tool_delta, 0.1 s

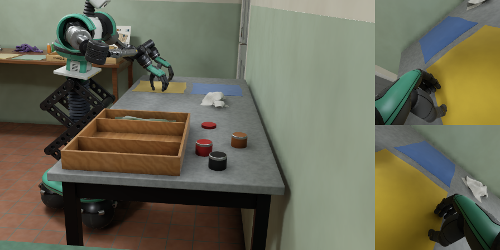R -144 466 2023, 0 100 5, 100 0 -7, 38, tips 15 21 125, 21 73 125, 4 73 125, -13 74 122, -28 76 109. L -128 464 2263, -1 100 -5, -100 -1 8, 39, tips 15 -20 124, 21 -74 126, 4 -74 125, -12 -74 121, -28 -75 109. Base. Camera 1325, 1 32 95, 100 -3 0

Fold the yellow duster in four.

R500500503500500500499t500500500i500500500m500500500r500500500l500500500 L500500503500500500499t500501500i500500500m500500500r500500500 B500500500
